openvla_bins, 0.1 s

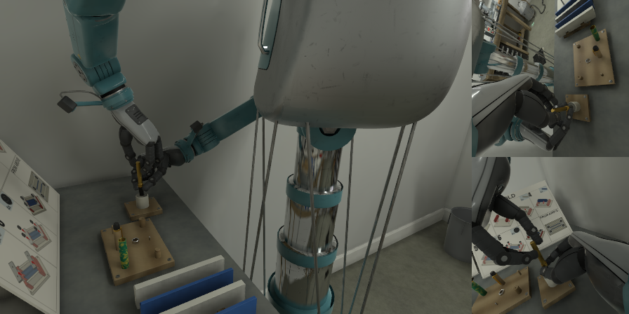R -219 68 678, -14 72 -68, -99 -8 12, 0, tips 17 36 124, 18 56 125, 7 45 62. L -215 16 652, -20 77 60, -93 -34 12, 15, tips 15 -32 125, 25 -62 125, 7 -62 125. Base. Camera 1157, 3 -94 -33

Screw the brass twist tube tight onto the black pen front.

128 128 128 128 128 128 0 128 128 128 128 128 128 128 128 128 128 129 128 129 89 114 50 128 127 129 128 128 128 128 128 128 128 128 128
